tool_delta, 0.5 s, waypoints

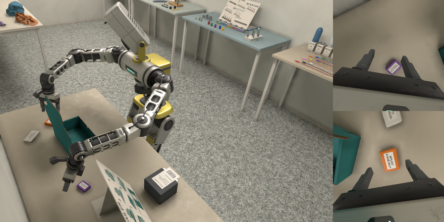R -638 943 1240, -4 99 -17, -97 0 23, 87. L -372 942 729, -34 94 1, 2 0 100, 72. Base. Camera 1030, 4 58 81, 100 -7 0

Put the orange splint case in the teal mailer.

R490503561500500498496 L500500500 B500500500
